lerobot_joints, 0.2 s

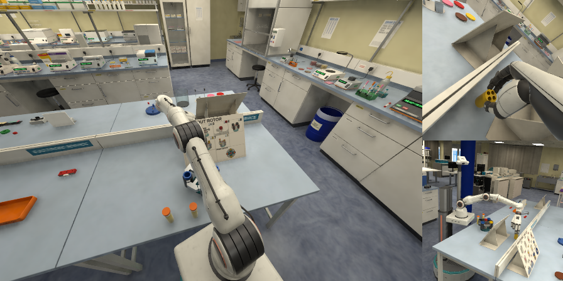R joints 2 59 45 -66 93 70, 813 -155 99, 0 0 -100, -1 -100 0, 34, tips 21 40 176, 34 94 178, 9 95 178, -14 58 85, -30 58 77. Torso joints 537. Base. Camera 15 114 759, 63 -37 -68, -50 -86 0
{"j1.pos": 1.8, "j2.pos": 59.3, "j3.pos": 44.8, "j4.pos": -65.6, "j5.pos": 93.2, "j6.pos": 69.5, "grip.pos": 25, "thumb_x.pos": 21.5, "thumb_y.pos": 39.7, "thumb_z.pos": 176.1, "index_x.pos": 33.8, "index_y.pos": 94.5, "index_z.pos": 177.8, "middle_x.pos": 8.9, "middle_y.pos": 95.2, "middle_z.pos": 177.7, "ring_x.pos": -13.6, "ring_y.pos": 58.1, "ring_z.pos": 85.1, "little_x.pos": -29.7, "little_y.pos": 57.5, "little_z.pos": 76.8, "t1.pos": 537.4, "forward.pos": 0.0, "left.pos": 0.0, "turn_left.pos": 0.0}

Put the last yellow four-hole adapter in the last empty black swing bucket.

{"j1.pos": 1.8, "j2.pos": 58.3, "j3.pos": 43.2, "j4.pos": -66.4, "j5.pos": 95.9, "j6.pos": 66.9, "grip.pos": 14, "thumb_x.pos": 23.5, "thumb_y.pos": 61.7, "thumb_z.pos": 170.1, "index_x.pos": 31.8, "index_y.pos": 83.4, "index_z.pos": 174.8, "middle_x.pos": 8.0, "middle_y.pos": 84.2, "middle_z.pos": 173.7, "ring_x.pos": -14.6, "ring_y.pos": 59.1, "ring_z.pos": 81.1, "little_x.pos": -29.7, "little_y.pos": 58.5, "little_z.pos": 73.8, "t1.pos": 537.5, "forward.pos": 0.0, "left.pos": 0.1, "turn_left.pos": 0.0}
